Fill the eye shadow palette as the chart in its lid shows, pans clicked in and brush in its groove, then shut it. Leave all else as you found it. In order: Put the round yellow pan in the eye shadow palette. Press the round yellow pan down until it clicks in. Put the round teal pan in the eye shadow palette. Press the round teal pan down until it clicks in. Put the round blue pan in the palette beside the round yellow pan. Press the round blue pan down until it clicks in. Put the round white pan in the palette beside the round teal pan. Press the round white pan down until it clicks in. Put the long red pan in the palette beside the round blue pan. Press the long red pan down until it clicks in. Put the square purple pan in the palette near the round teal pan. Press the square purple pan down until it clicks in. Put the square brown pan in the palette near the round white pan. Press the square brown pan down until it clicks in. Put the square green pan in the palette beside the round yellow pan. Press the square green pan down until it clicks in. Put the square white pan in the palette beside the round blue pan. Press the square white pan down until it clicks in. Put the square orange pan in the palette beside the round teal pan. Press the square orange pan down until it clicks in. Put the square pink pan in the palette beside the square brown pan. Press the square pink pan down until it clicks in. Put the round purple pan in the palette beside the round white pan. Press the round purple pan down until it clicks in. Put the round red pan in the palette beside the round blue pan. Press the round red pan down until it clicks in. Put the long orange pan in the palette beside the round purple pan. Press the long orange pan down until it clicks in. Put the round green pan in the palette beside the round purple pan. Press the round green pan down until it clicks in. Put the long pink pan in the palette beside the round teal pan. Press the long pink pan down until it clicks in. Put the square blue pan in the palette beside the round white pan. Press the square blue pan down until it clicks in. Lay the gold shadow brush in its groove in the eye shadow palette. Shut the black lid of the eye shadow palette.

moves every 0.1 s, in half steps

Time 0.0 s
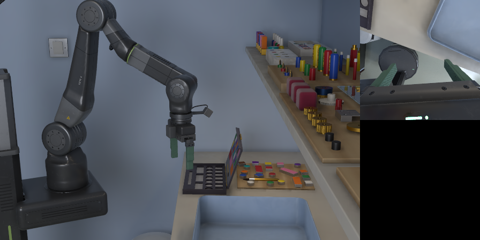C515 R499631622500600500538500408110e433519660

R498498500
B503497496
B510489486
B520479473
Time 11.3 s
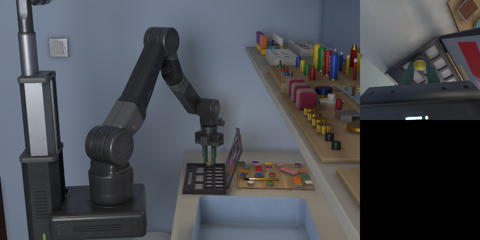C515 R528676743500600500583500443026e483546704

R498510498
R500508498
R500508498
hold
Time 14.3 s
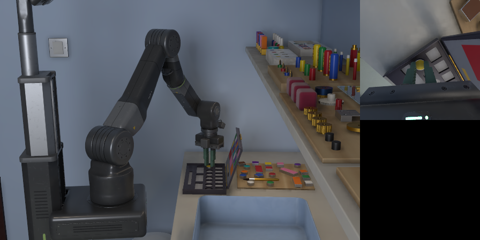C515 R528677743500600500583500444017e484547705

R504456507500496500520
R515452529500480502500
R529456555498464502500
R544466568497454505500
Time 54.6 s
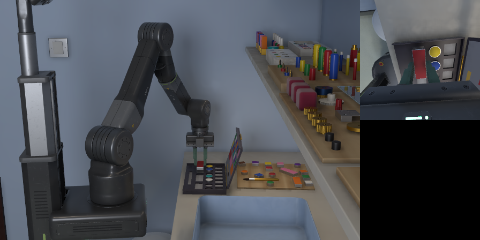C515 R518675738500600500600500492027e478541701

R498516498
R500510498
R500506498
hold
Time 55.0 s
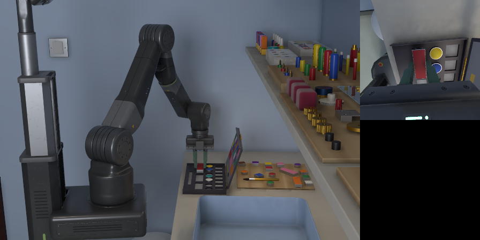C515 R518678738500600500600500492027e479542703

R500500498
hold
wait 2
R498498498502498500510
R498498498502498500504
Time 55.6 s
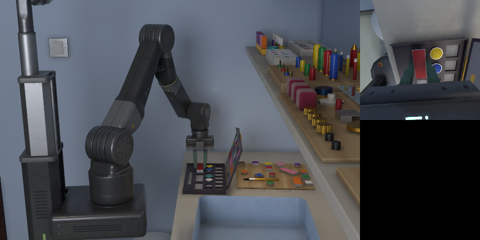C515 R518678738500600500600500493027e479542703

R500498498500500500500
hold
R500496500
R498490500
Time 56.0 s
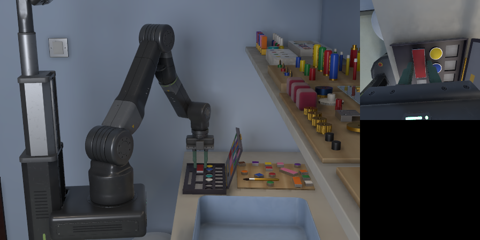C515 R519677738500600500600500493031e479542703

R498490498500500500486
hold
R500498498
hold
R500502498
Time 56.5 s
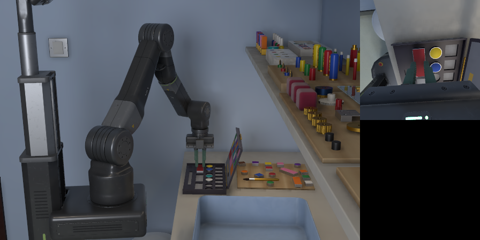C515 R518676738500600500600500493017e478542702

R500508498
R500512498
R500512498
R498514498
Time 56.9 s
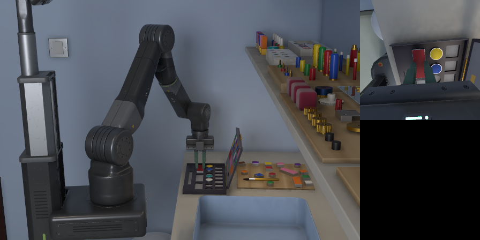C515 R518678738500600500600500493017e479543703

R498518498
R500520498
R500522498
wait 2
R500508498
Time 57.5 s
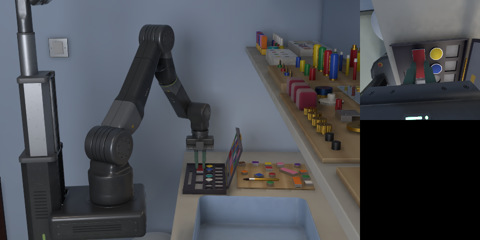C515 R518678738500600500600500493017e479543703

R500494498
R500476500
R505460505500500498520
R524462523
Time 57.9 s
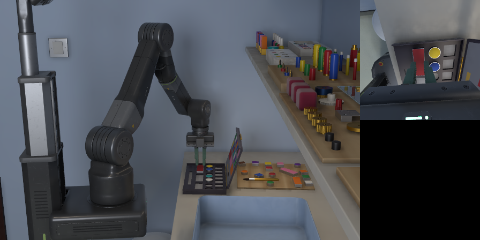C515 R519674739500600500600500493017e478541701

R543470544496502499500
R560476558494502499500
R570480564493502497500
R575482561495502497500
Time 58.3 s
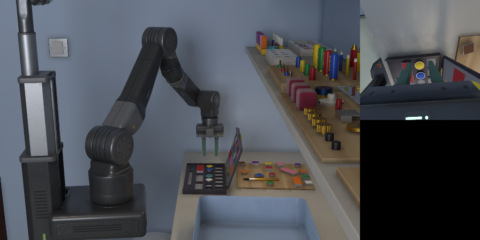C515 R531668751501600496600498492037e482546706

R578484554497502497500
R586488536498504498500
R594492516500504500500
R600494498502506502500
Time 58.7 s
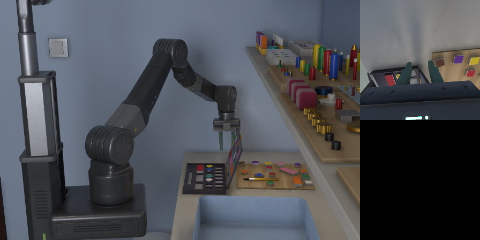C515 R551666759502600493599498489037e492557710

R598496490504506501500
R597500486506506501500
R594502481506506501500
R577506468506504501500
